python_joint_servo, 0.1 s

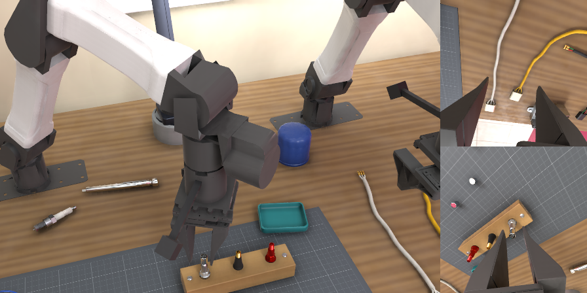R joints 40 27 81 72 90 -111, 399 -72 76, 0 -1 -100, -49 -87 1, 28. L joints 1 24 77 79 91 -1, 396 295 110, 0 2 -100, 5 100 2, 75. Camera 848 -198 647, -74 26 -62, 33 94 -1
right.servo_j([0.695, 0.473, 1.409, 1.265, 1.575, -1.932])
right.gripper.move(0.028)
left.servo_j([0.026, 0.422, 1.346, 1.372, 1.589, -0.026])
left.gripper.move(0.075)

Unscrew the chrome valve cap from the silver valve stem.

right.servo_j([0.696, 0.545, 1.287, 1.301, 1.575, -1.513])
